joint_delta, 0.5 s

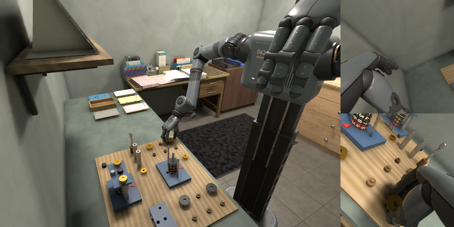R joints -30 73 -32 112 -18 -24 89, 345 -373 29, 1 1 -100, 100 -4 1, 36, tips 16 19 124, 26 71 125, 6 72 125, -13 40 61. L joints 154 73 -131 112 107 -57 56, 579 181 586, 0 0 -100, -100 -1 0, 96, tips 17 13 122, 29 -106 123, 6 -107 125, -18 -107 121. Torso joints 828. Base. Camera 917 281 674, -57 -66 -48, -76 65 1

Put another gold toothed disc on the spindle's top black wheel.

R449599556591537474537485t501513498i500495499m500494498r500501496 L499500499500499501500500 B500500500
